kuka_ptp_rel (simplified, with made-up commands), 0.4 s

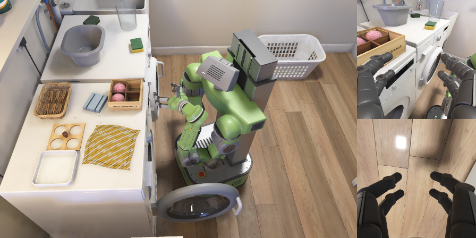R joints 104 -32 43 93 134 128 40, 9 -482 209, -1 -3 -100, 99 -17 0, 50, tips 18 -33 146, 18 33 147, -18 33 147, -18 -33 146. L joints -3 21 96 75 130 -140 156, 306 -46 912, 24 -93 -27, -97 -25 0, 86, tips 18 51 147, 18 -51 147, -18 -51 146, -18 51 147. Torso joints 136. Base. Camera 584 843 1914, -22 -57 -79, -93 36 0

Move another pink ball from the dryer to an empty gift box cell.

R: GRIP(50.6)
L: PTP_REL {A1 -8.08, A2 -23.13, A3 -7.70, A4 26.65, A5 -11.55, A6 -1.21, A7 -3.82}
L: GRIP(86.2)
